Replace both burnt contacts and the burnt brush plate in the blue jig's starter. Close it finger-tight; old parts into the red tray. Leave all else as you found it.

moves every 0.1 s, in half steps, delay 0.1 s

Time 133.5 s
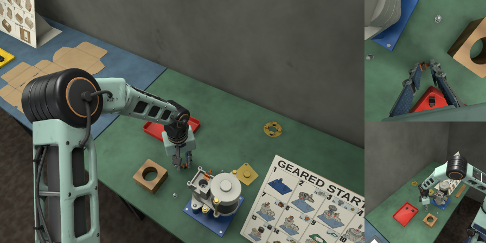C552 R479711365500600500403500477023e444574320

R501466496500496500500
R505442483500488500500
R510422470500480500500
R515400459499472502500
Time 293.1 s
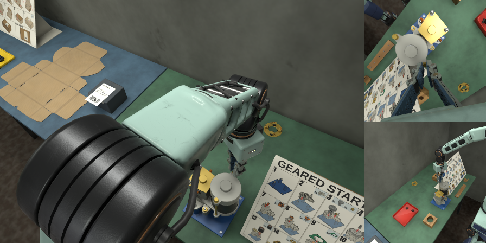C552 R519662333501600500459501591009e481546269

hold
hold
hold
R500500500500502500500
R497500501502532501500
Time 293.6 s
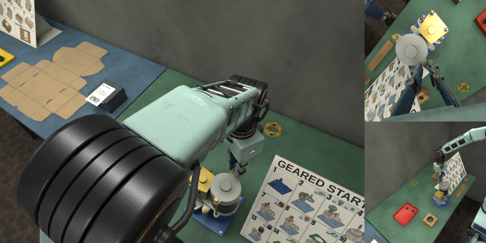C552 R519662333501600500459501591016e481546269

R495500503502572501500
R496500501500598500500
R498500499498614499500
R500500500498618499500
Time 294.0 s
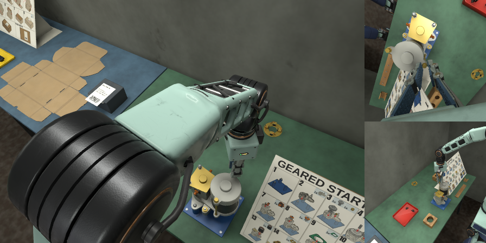C552 R518662334500600500514500599016e478545271

R499500502500618500500
R500500500500618500500
R501500498498618499500
R500500500498620499500
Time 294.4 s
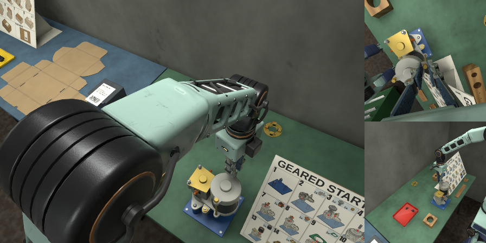C552 R518662334500600500586500551016e475545274

R500500500498620499500
R500500500500618500500
R500500500501618498500
R500500500498618499500
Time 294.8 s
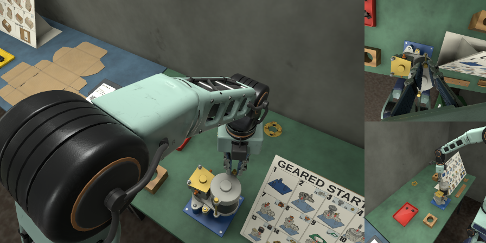C552 R518662334500600500593500464016e472545276

R500498500498620499500
R502500501498618499500
R500500500500618500500
R500500500499618497500
